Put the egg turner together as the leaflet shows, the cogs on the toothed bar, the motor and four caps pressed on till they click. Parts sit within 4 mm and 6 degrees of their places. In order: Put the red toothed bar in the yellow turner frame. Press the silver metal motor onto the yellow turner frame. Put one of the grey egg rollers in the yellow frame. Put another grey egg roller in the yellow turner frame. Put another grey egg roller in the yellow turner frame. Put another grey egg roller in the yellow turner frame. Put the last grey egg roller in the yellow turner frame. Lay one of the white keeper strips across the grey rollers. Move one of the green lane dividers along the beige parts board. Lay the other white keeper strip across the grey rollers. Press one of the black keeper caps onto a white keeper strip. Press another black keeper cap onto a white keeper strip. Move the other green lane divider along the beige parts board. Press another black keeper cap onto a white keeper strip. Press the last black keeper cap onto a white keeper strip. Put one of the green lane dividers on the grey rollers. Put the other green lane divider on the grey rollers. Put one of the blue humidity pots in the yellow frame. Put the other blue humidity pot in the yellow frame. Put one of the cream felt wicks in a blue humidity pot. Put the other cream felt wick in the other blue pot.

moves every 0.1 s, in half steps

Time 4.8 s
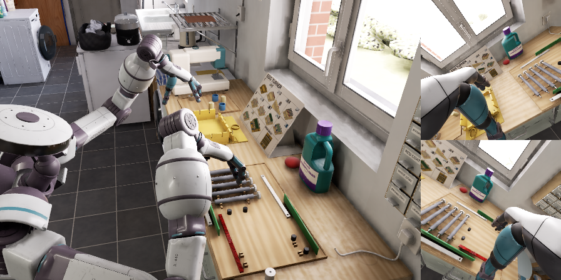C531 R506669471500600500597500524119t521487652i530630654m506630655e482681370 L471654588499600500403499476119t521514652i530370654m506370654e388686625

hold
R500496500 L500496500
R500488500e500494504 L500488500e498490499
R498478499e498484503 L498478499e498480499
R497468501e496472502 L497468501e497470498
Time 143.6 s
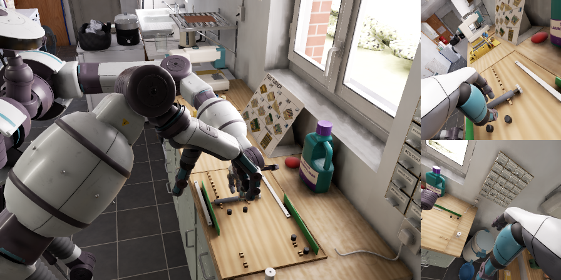C531 R503609387500600500600500504119t521486652i530630654m506630655e402616323 L529711504500600500525500403029t521467653i529417655m505417654e469614557

L494520520
L494528525
L493534522500498500500e498510511
L496532514
L500526504
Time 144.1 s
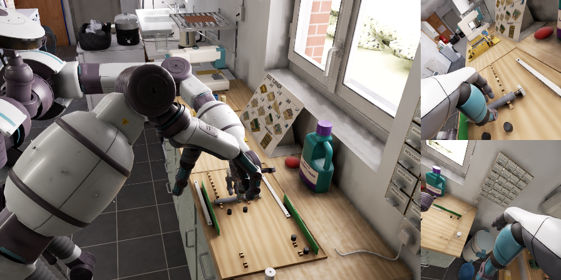C531 R503609387500600500600500504119t521486652i530630654m506630655e402616323 L527718509500600500526500403029t521467653i529417655m505417654e469617560

L498520499
L498510499
L500502500
hold
Lt501497500i500502500m500502500
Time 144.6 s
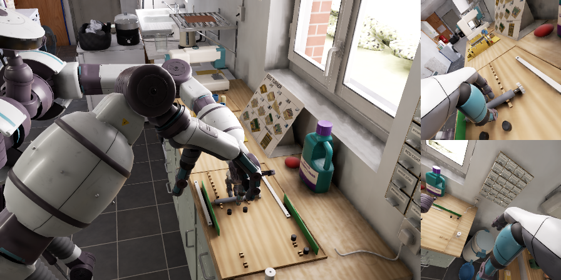C531 R503609387500600500600500504119t521486652i530630654m506630655e402616323 L527720509500600500526500403029t521467653i529417655m505417654e469619560

Lt501494500i500506500m500505500
hold
Lt500495500i500506500m500505500
Lt500495500i500506500m500505500
Lt500495500i500501500m501500500
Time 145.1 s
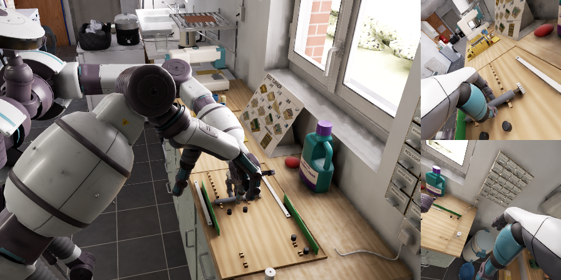C531 R503609387500600500600500504119t521486652i530630654m506630655e402616323 L527720509500600500526500403016t522460654i529424655m505423655e469619560

Lt500497499i500504499m500501499
Lt501491497i500507497m500503498
Lt501485495i500512496m500506498
Lt501483495i500513496m501507498
Li500513496
L500498500t501484495
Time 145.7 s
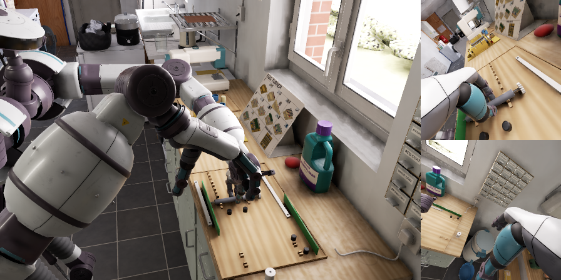C531 R503609387500600500600500504119t521486652i530630654m506630655e402616323 L527720509500600500526500403014t522459653i530425655m506424655e469619560

L500488500
L502474501
L499454509
L495440526
L490448560e486456558
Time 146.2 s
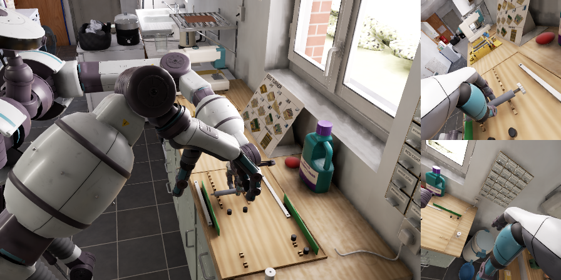C531 R503609387500600501600500504119t521486652i530630654m506630655e402616323 L527710512500600500525500403014t522459653i530425655m506424655e468614564

L485470590502500501500e479464577
L480486608e474474588
L481490611502500501500e469480589
L482488612e465480587
L483488611503500502500e463480583
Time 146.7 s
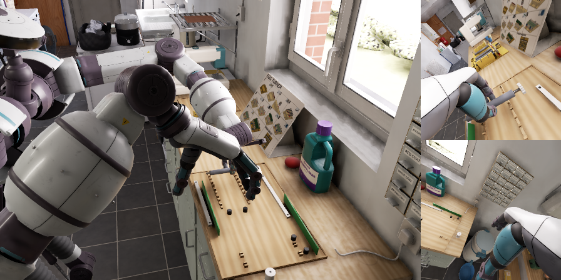C531 R503609387500600501600500504119t521486652i530630654m506630655e401616323 L522706540500600501525501403014t522459653i530425655m506424655e461606586

L480490608e461484579
L480490608e459488578
L483486611503500499500e453482577
L481494611t502483495e453488572
L482488612e450486570
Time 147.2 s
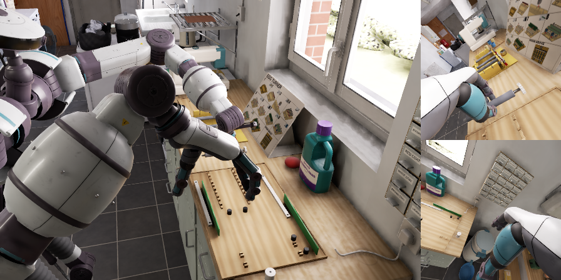C531 R503609387500600501600499504119t521486652i530630654m506630655e402616323 L517703569500600503525503403014t522459653i530425655m506424655e449602606

L481488611503500502500e447486568
L482488610e447490563
L482490610e447492561
L482490610503500499500e446496558
L481490611e443494556
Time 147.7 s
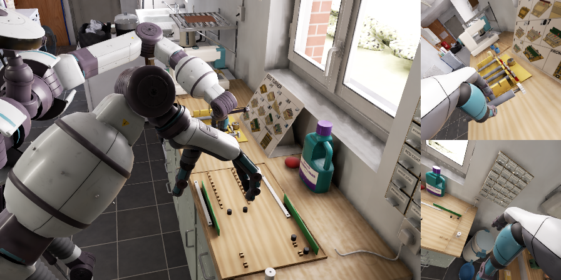C531 R503609387500600501600500504119t521486652i530630654m506630655e402616323 L512701597499600505525505403014t522459653i530425655m506424655e435600623

L482488610503500499500e443494551
L480488608e446496546
L482490610504500500500e445500545
L482488610
L481490611e438526548
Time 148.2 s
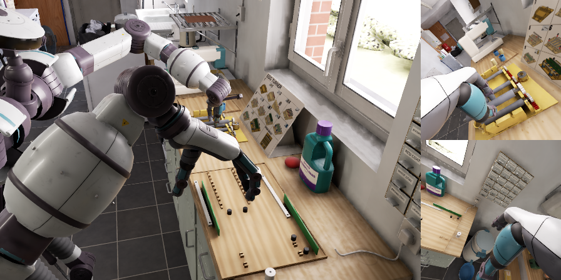C531 R503609387500600501600500504119t521486652i530630654m506630655e402616323 L507698626498600506525507403014t522459653i530425655m506424655e420600636

L481490611503500499500e441524543
L481490611
L482492610503500499500
L482510602
L484532595504500500500e468534520
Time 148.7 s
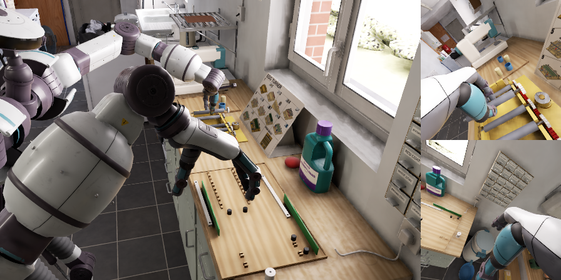C531 R502609387500600501600500504119t521486652i530630654m506630655e402616323 L502698654498600507525508403013t522459653i530425655m506424655e406604645

L490554567e486536510
L495568537e502530501
L500558512e509520497
L502536501t503483494e510510495
L500516496
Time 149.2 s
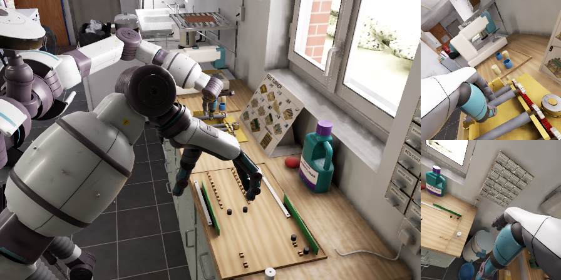C531 R503609387500600500600500504119t521486652i530630654m506630655e402616323 L501711662498600509525509404013t522459653i530425655m506424655e405611646

hold
hold
hold
hold
hold
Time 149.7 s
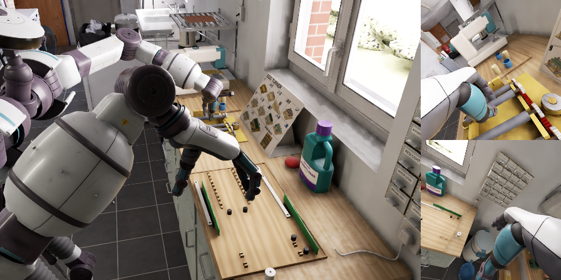C531 R503609387500600500600500504119t521486652i530630654m506630655e402616323 L501711662498600509525509404013t522459653i530425655m506424654e406611646

L500500500
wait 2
L500502500
L500508500
L502512501499500502500
L502512501
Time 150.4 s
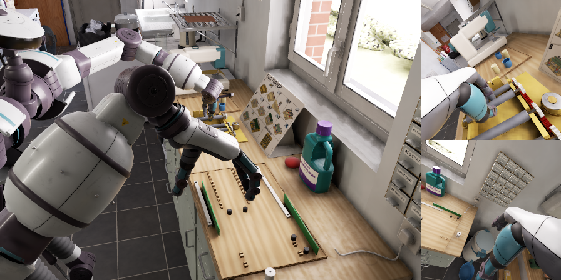C531 R503609387500600500600500504119t521486652i530630654m506630655e402616323 L501712662497600509525509404013t522459653i530425655m506424654e406612646

L502512501
L500512500e499514502
L500510500e496518502
L500510500e496518502
L502508501
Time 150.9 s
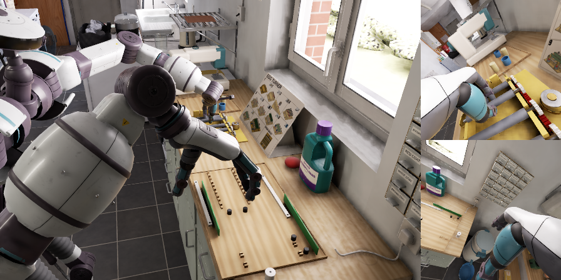C531 R503609387501600500600499504119t521486652i530630654m506630655e402616323 L501715662497600509525509404013t522459653i530425655m506424654e406615646

L498514499
L501510498
L501506498
L500506500
L500506500
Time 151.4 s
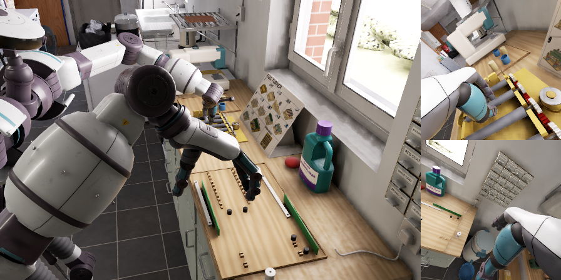C531 R503609387500600500600500504119t521486652i530630654m506630655e402616323 L501718662497600509525509404013t522459653i530425655m506424654e407616645

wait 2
Lt502488496i499509497m500504498
Lt501496499i500503499m500502499
Lt500501500i500499500m500499500
hold
Li500499500m500499500
Lt500501500i500499500m500499500
Lt500503500i500497500m500497500
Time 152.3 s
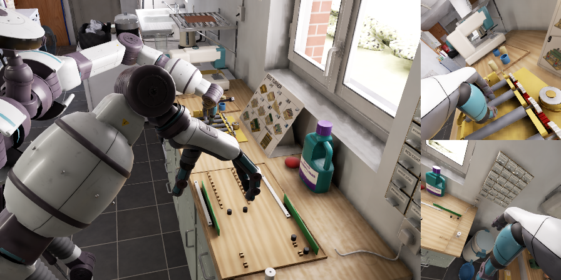C531 R503609387500600500600500504119t521486652i530630654m506630655e402616323 L501718662497600509525509404018t522461653i530423655m506422655e407616645

Lt500504500i500496500m500495500
Lm500497500
hold
hold
hold
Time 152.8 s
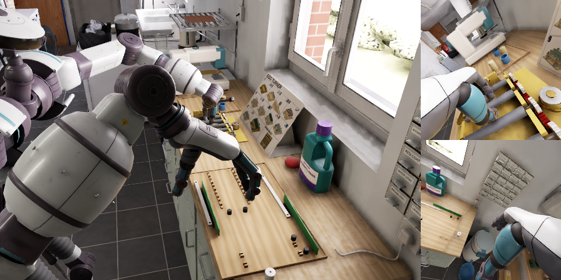C531 R503609387500600500600500504119t521486652i530630654m506630655e402616323 L501718662497600509525509404025t522465653i530419655m506419655e407616645

hold
L500494500t499500500
L500484500
L501470498
L499458497
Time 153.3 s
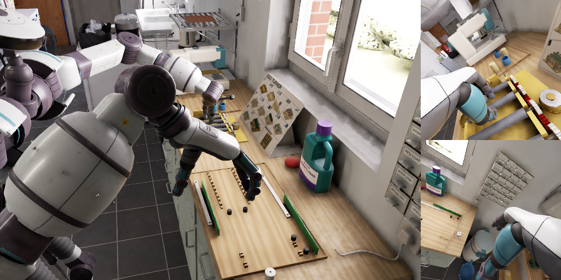C531 R503609387500600500600500504119t521486652i530630654m506630655e402616323 L501714661497600509525509404025t521465653i530419655m506419655e406616646

L499450497
L500452500
L500464500e493484503
L500478500
L500490500
